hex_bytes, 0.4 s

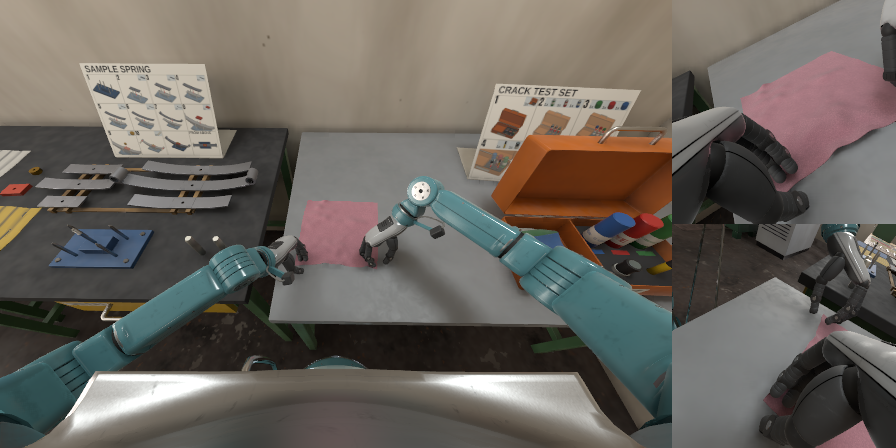R 119 559 276, 9 95 -30, -100 7 -7, 20, tips 15 29 124, 21 64 125, 3 64 125. L -94 560 269, 34 94 -3, -11 0 -99, 20, tips 15 -29 124, 21 -64 126, 4 -65 125. Base. Head 0 54. Camera 1398, 0 81 58, 100 0 0

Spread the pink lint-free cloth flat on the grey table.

8C67FD84680C80B7E9C8680080080080080080080C80480182B8E980A800800800C93800800800800800800800800800800800800800800
